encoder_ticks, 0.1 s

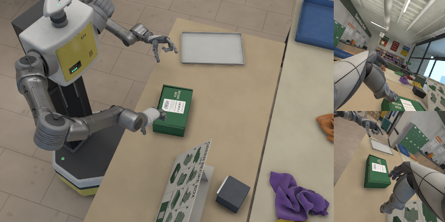R joints 99 52 -112 124 79 -13 11, 528 -10 233, 0 8 -100, 11 99 8, 89, tips 10 -2 133, 25 103 135, 7 103 136, -12 104 131. L joints -51 25 3 140 24 5 59, 339 372 226, 78 -56 -27, -62 -65 -45, 61, tips 10 1 133, 16 -104 135, 7 -47 80, -11 -43 71. Torso joints 801. Base. Camera 1105 -711 1713, -32 45 -83, 81 58 1
3174,2643,779,3454,2949,1895,2175,89,10,-2,133,25,103,135,7,103,136,-12,104,131,1470,2328,2083,3639,2324,2109,2714,61,10,1,133,16,-104,135,7,-47,80,-11,-43,71,801,0,0,2048

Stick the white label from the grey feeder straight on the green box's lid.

done
